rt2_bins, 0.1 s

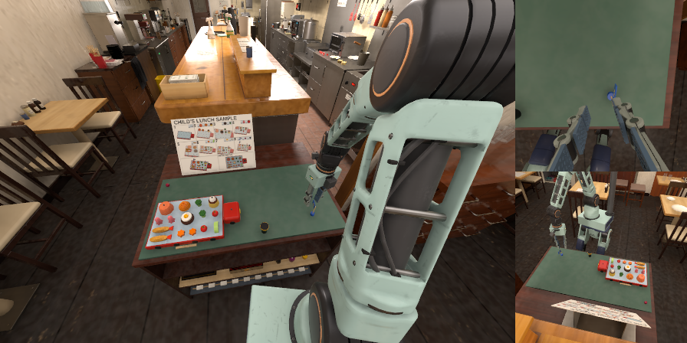R 429 -48 127, 0 0 -100, 47 -88 0, 38. Base. Camera 0 142 707, 70 6 -71, 8 -100 0

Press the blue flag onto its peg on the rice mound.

0 127 124 124 128 128 128 184 128 128 128
